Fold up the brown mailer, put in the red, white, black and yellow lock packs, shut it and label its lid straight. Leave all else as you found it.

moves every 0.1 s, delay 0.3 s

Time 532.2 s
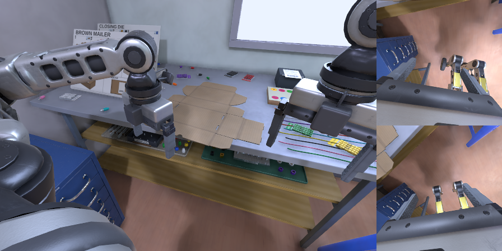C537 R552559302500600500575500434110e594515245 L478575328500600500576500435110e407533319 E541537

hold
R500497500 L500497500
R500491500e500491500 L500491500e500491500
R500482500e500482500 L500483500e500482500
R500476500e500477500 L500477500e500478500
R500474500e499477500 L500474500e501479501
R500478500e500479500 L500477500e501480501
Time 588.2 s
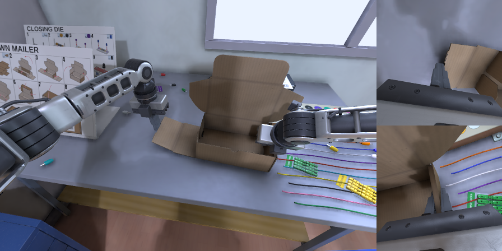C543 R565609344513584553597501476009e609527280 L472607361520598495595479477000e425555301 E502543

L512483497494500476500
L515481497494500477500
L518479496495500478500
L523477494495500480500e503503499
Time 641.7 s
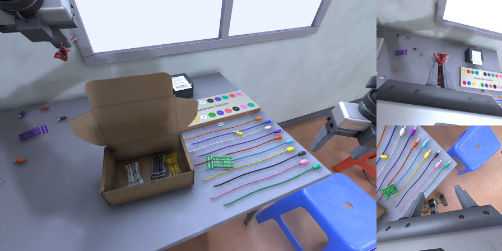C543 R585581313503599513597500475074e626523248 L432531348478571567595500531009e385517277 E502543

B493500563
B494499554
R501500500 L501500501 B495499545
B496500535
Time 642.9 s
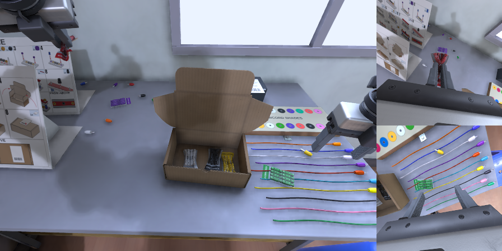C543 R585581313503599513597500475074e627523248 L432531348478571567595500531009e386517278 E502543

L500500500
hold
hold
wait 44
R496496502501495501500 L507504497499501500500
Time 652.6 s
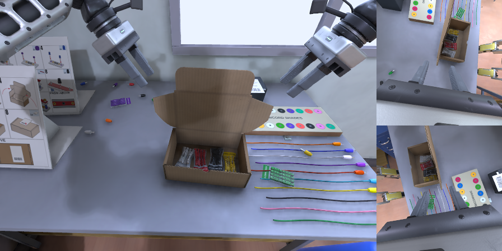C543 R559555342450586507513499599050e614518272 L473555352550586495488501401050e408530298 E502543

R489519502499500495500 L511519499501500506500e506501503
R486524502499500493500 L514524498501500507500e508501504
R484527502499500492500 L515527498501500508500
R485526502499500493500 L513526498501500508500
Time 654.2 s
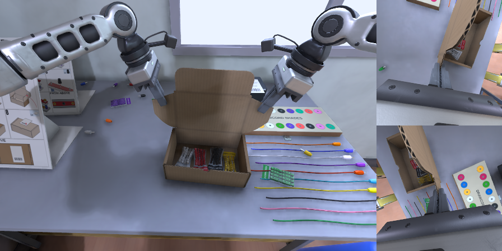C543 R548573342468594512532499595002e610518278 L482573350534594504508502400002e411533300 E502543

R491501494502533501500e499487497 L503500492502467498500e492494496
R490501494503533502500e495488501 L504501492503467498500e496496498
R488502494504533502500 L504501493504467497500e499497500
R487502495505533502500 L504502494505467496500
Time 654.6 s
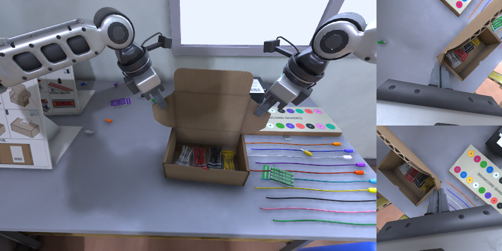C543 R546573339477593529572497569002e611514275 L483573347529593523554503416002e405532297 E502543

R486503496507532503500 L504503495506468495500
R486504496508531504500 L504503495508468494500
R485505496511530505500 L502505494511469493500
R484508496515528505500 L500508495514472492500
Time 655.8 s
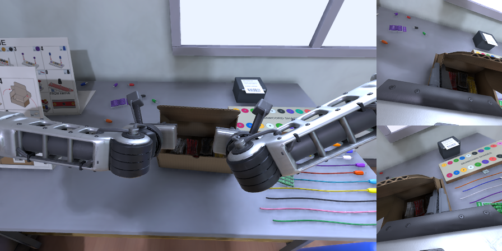C543 R530586333514541590598504483002e581524298 L480585339509541591600496492002e405549294 E502543

R499507497509500499500e496522500 L500508497508500499500
R499502499503500499528 L500504498503500500528
hold
hold
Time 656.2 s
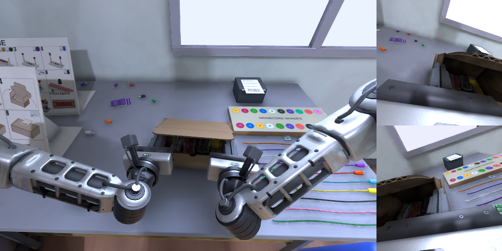C543 R529592331513518598599505486002e575540300 L479591337510517598599495491002e406557292 E502543

hold
R501499499 L500499500
R500497494498500500500e506502498 L499496495498500501500
R499494488497499499500e510506496 L498494488497501501500
R498492483496499499500e512512494 L498492483496501502500
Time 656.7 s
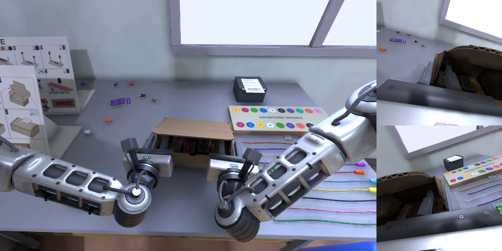C543 R528592331513517598599504486030e575540300 L479591337510517598599496491030e406557292 E502543

R497491479495499499500e519524489 L497490480496501503500
R497490478495498499500e529545476 L497488479496501503500
R499490481496499499500e528552470 L497490481496501502500
R502492486497499498497e520540473 L498493485497501502497
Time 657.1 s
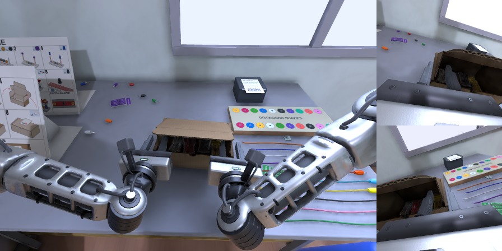C543 R528589325512522597599503487030e581546297 L478589331511522597599497490030e404556291 E502543

R505496494496495498500e523514480 L505496489499503505497
R510500502495489498490 L515498491500507508500
R518502507501481498500 L529499489500513514496
R523504508507475498496 L540498485501517520493e532495520
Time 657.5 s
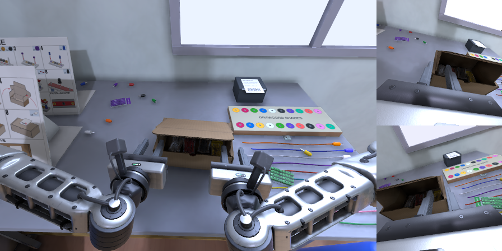C543 R528585318510529595599500489027e592561286 L477585324512527595599501488027e404555291 E502543

R522505506498475496500 L543494481502516524500e545493524
R518505504483480494495 L540489480502513525500e551491523
R514503503477484494500 L533484480498510526500e550488519
R512502502477485495500 L527480481493508527500e546483515
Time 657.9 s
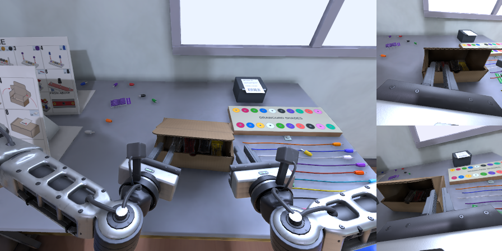C543 R536587321484528595598495518015e615546270 L491584318524531592592525468020e417553299 E503543

R511502502481486496497 L521479484491509524500
R509502504487485497500 L514483491491512517500
R509503506491485498500 L510487496491514512500
R510503507493485499500 L508487498492514510500
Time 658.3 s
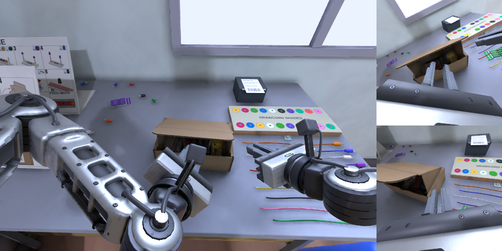C543 R542587322466556575590497543004e624530256 L505576310523545586570555453020e436546306 E503543

R510502506493485499495 L508487498492514510503
R508502507495487500500e493473508 L506489500495513507500
R505501510498490500500e494485509 L503490503499511504500
R503502509499492500500e496495507 L502491504502510502500
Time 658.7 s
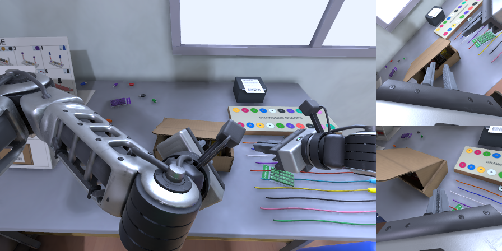C543 R547589325453566558578501562000e624520254 L509570307529560574547559434020e432538307 E503543

R502502509499492501500e497501507 L503491505502510501500
R503502510499492501500 L502491505502509502500
R502501510500492500500 L502490505502509502500
R502502508499492501500 L503491504502510501500
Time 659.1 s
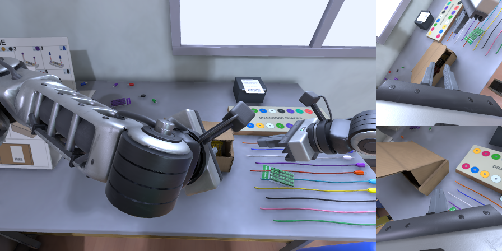C543 R549589329445568548569504573000e622516257 L511566308538563568531560427023e426533306 E502543

R501503515500489502500 L502488509502510504525
R500505527503485504500 L502482516501512510500
R498506535505482506500 L503478521500513513536
R496506536505481507500 L502480518499511510500
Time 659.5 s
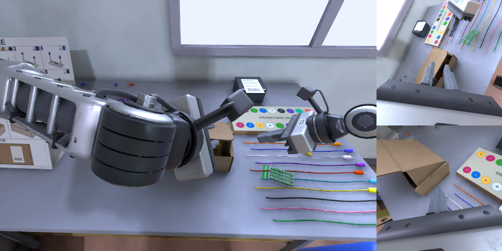C543 R550590333438568540559506580000e623525260 L512562311545562564518563425023e420530304 E502543

R496505535506481507500 L501486512499507506500
R496505535506482506500e469532536 L500491508500504505500
R486508533505484505500e461535536 L500495505501503503500
R471512530504487505500e452534536
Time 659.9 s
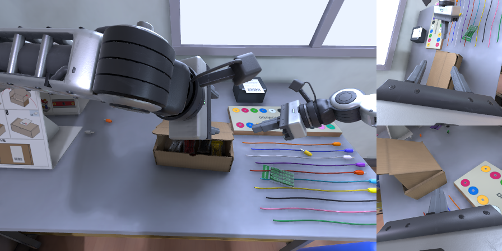C543 R549593348424560525535505594000e615537273 L513553318545570556496564423060e418522302 E502543

R458514522502492503500e454529528 L499500501500500500500
R452515513e465521517
R459512506e479511509
R470507501e490505503
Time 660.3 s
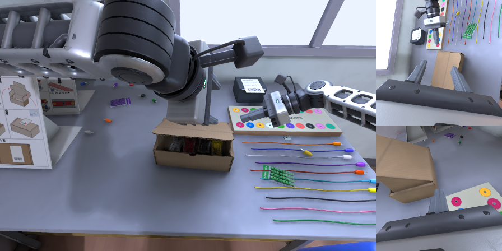C543 R539596361415551510512501599000e596552288 L513551320545571555491564424060e418520302 E502543

R483504495e500502499
R493501492
R499501494
hold
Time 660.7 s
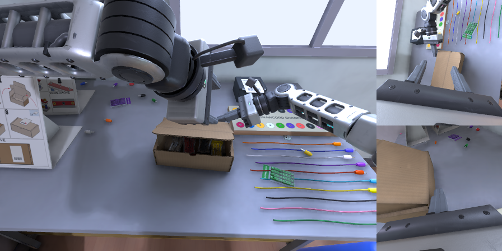C543 R523601363415551510511501599000e590555290 L513551320544571555491564424060e418520302 E502543

R500500499
hold
hold
L501507498503500500500
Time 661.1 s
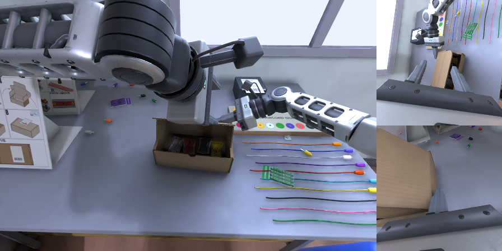C543 R522601361415552510512500599000e592555289 L513551320544571555491564424060e418520302 E502543

L502515495507501499500
L504524491511501499500
L506529491513501498500e511518505
L509526499510501498500e509517505
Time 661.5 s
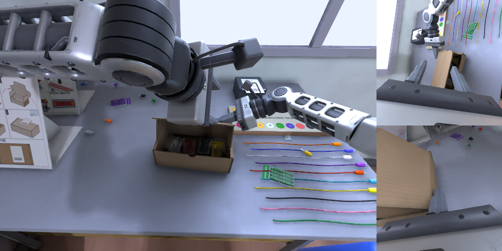C543 R522601361415552510512500599000e592555289 L513553320545569557491567426060e418522303 E502543

L510520509e510513503
L510515514
L509510512
L505505507
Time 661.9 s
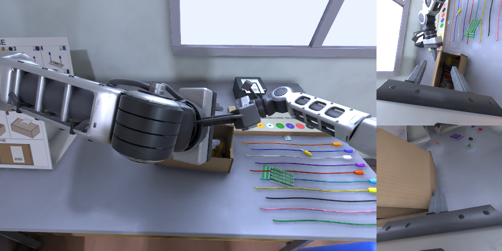C543 R522602361415552510512500599000e591555289 L516565318547559566492577437060e422530305 E502543

L501502502500500500460
L500500500500500500460
L500499500500500500460
L500499500500500500478
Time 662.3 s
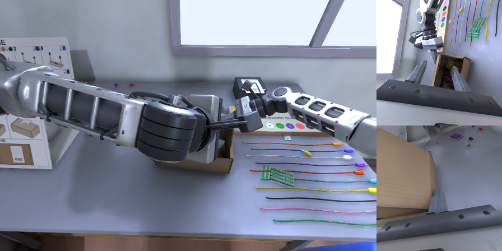C543 R522601361415552510512500599000e592555289 L519569322547559566492577437060e424532305 E502543

hold
hold
L500501499501500500500
L500502500506500500500
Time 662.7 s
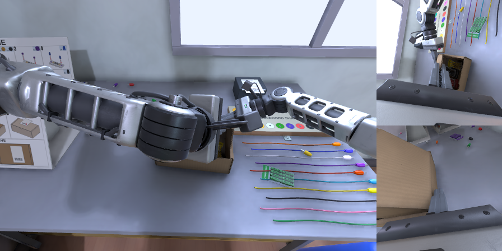C543 R522601361415552510512500599000e592555289 L519568322547558566492578437002e424531305 E502543

L500503500512500499500
L500503501520500498500
L500503502527500497500
L500504504530500496500
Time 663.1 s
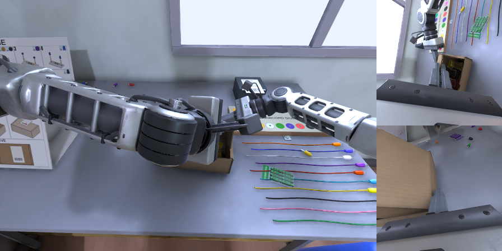C543 R522601361415552510512500599000e592555289 L519569322547554570492582443002e425533305 E502543

L500504505530500496500e512520500
L501505507530500496500e513518500
L501505509530500496500e515518499
L501506510530499496500e513521498
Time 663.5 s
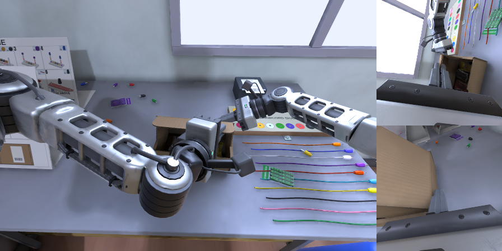C543 R523601361415552510512500599000e591555289 L519570322550521584497597478002e429543305 E502543

L502505511528499496500e507528494
L502505509523499497500e501530491
L501504507516500498500e498523492
L500502505508500499500e499512495
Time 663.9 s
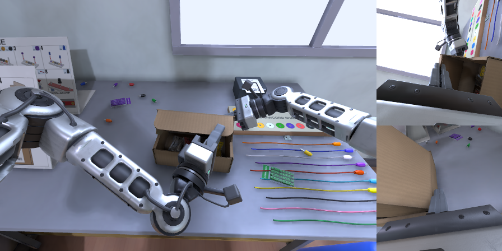C543 R522601361415552510512500599000e592555289 L519572325550479584503597523002e433552304 E502543

L499501503502499500513
L498499499494499501500
L496496494485499502510
L493492489476497503500
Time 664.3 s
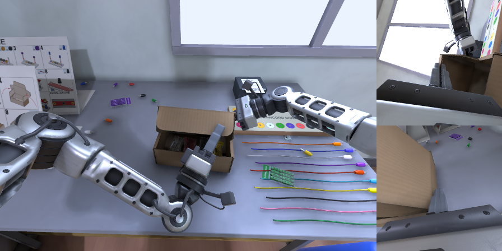C543 R523601361415552510512500599000e592555289 L520573327549461578506591542007e433559302 E502543

L492490482470494504495e495493501
L493488479468491505500e506495503
L495487481467489505500e517498504
L497484489466490506500e520498504
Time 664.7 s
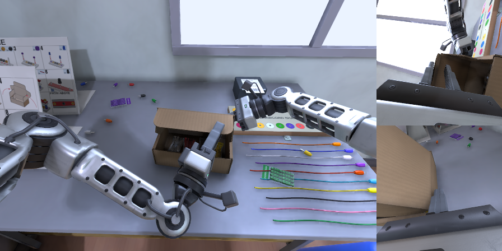C543 R522601361415552510512500599000e592555289 L518571323547485587502599516026e429556302 E502543

L499481496465492508500e521494505
L500480502465493509500e522490506
L502481507465494508510e522480507
L504488515465495509500e514467509
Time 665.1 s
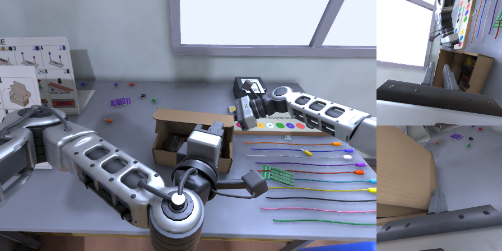C543 R522601361415552510512500599000e592555289 L516564317533533588495594466022e436554304 E502543

L506496522466496510516e510460508
L508501526468497510500e512462505
L508504527470497509506e515463503
Re501502499 L507505524475497508500e518469501
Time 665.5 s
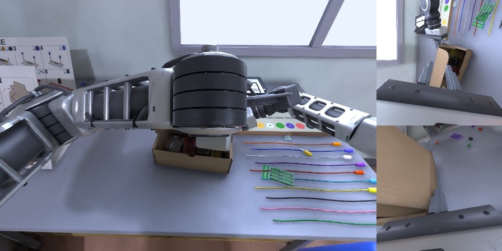C543 R522601361415552510512500599000e592555289 L517557322518577561488563423044e444542307 E502543

L505503519480497506500e518476498
Re500499500 L503501512488498504500e514485498
Le505496499
L500501501499500500500
